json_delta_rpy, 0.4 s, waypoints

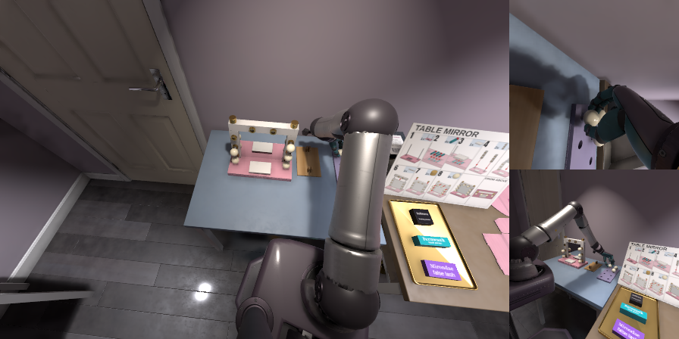R 660 -7 40, -19 -54 -82, 94 -33 0, 26, tips 15 25 124, 24 66 125, 6 66 126, -10 40 63, -21 39 57. Base. Camera 8 180 745, 49 19 -85, 36 -93 0

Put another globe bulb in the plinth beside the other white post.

{"arm": {"position": {"x": -14.9, "y": 8.8, "z": 60.7}, "rotation": {"roll": 3.2, "pitch": -1.6, "yaw": -3.8}, "grip": 0.11, "thumb": {"thumb_x": 1.5, "thumb_y": 19.5, "thumb_z": -5.5}, "index": {"index_x": -1.7, "index_y": -9.6, "index_z": -3.0}, "middle": {"middle_x": -0.8, "middle_y": -11.3, "middle_z": -4.2}, "ring": {"ring_x": 0.0, "ring_y": 0.1, "ring_z": -4.0}, "little": {"little_x": 0.3, "little_y": 0.6, "little_z": -3.0}}, "base": {"forward": 0.1, "left": 0.1, "turn_left": 0.0}}
